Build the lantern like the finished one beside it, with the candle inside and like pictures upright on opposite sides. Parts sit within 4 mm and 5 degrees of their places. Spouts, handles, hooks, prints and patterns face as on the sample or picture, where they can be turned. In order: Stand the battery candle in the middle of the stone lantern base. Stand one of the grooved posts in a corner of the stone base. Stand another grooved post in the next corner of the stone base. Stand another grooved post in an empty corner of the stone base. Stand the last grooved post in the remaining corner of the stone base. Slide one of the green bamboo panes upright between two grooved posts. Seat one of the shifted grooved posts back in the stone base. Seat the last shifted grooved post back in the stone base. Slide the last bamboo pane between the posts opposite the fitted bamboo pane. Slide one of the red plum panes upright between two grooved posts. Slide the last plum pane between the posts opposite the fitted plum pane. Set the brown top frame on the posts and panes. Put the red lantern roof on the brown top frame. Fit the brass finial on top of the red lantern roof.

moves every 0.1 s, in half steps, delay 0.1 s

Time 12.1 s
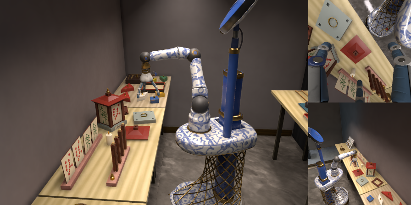C522 R482653669500600500524500403142t500418647i571541647m429541647e563593677

hold
R500498500
R502494501
R505486503501500503500
R509476504500502507500e524488485
R513466506502502508500e534482474
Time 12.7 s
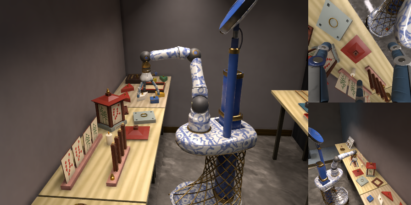C522 R482652669499600501524501403142t500418647i571541647m429541647e564592677

R516460505503502509500e537482469
R517456504505502511500e540480464
R521452502505504511500e543478457
R521452497508502510500e541476448
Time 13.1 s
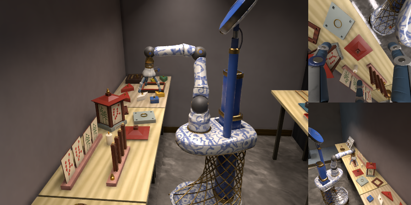C522 R485644670492600503523505403142t500418647i571541647m429541647e572588670

R521454494508502510500e535476439
R515460491509500508500e528476432
R510468488509500504500e517478430
R507476486509500501500e505478427
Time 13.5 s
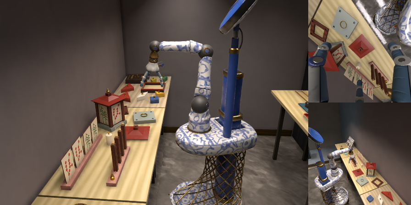C522 R489633670484598509521513403142t500418647i571541647m429541647e580583657

R501486484508500498500e496480426
R495498485508498496500e483484431
R491510489504498493500e474486437
R486520493503500492500e466488446
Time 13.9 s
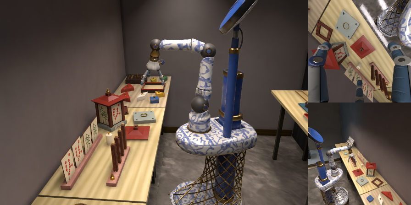C522 R490630666485598516522519404142t500418647i571541647m429541647e579579642

R482530498501500491500e458492458
R482538502497498491500e454496467
R482542505492498490500e452498478
R483544508491500492500e454500489
